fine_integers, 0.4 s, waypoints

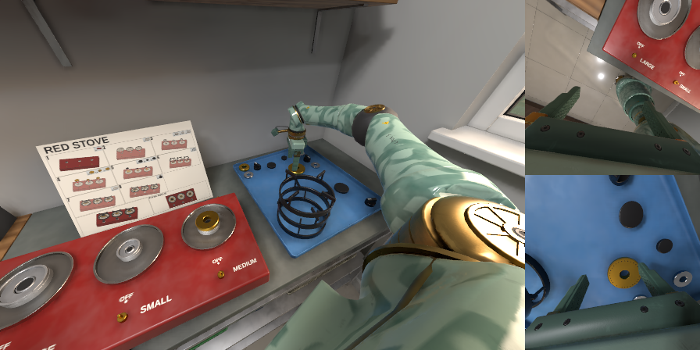R 525 -563 73, 1 0 -100, 80 -60 1, 88. L 357 357 282, 0 0 -100, 0 -100 0, 110. Base. Head -41 40. Camera 132 -52 521, 58 -50 -64, -65 -76 0
52492,-56325,7335,28089,14001,117,8795,35715,35701,28225,31375,15,-9,11000,0,0,0,-7081,6970

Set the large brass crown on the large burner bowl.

52497,-56641,7105,28120,14011,141,8795,35714,35350,28348,31412,14,2,11000,-186,-3610,-4,-7082,6970
